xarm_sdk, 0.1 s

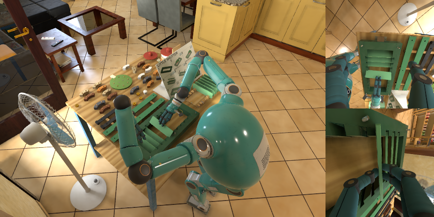R 385 88 76, 15 74 -66, 7 66 75, 2, tips 0 -9 145, 12 10 146, -12 10 146. L 411 329 244, -2 -10 -99, 99 -11 -1, 126, tips 0 75 145, 12 -74 147, -12 -74 147. Base. Camera -82 760 1122, 38 -55 -74, -82 -57 0
right.set_servo_cartesian([385.0, 88.2, 75.9, 131.1, 2.8, 171.2])
right.set_gripper_position(11)
right.move_thumb(0.0, -8.6, 144.8)
right.move_index(11.5, 10.1, 146.3)
right.move_middle(-11.5, 10.1, 146.0)
left.set_servo_cartesian([410.8, 328.6, 243.7, -179.6, 5.8, 83.8])
left.set_gripper_position(850)
left.move_thumb(0.0, 75.1, 145.4)
left.move_index(11.5, -74.0, 146.6)
left.move_middle(-11.5, -74.0, 146.6)
base.move(0.0, 0.0, 0.0)

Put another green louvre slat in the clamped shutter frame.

right.set_servo_cartesian([388.1, 95.5, 67.9, 131.0, 1.4, 172.7])
right.set_gripper_position(0)
right.move_thumb(0.0, 15.4, 130.8)
right.move_index(11.5, -11.9, 135.3)
right.move_middle(-11.5, -10.9, 135.0)
left.set_servo_cartesian([410.7, 328.7, 243.7, -179.6, 5.8, 83.8])
base.move(-0.1, 0.0, 0.0)
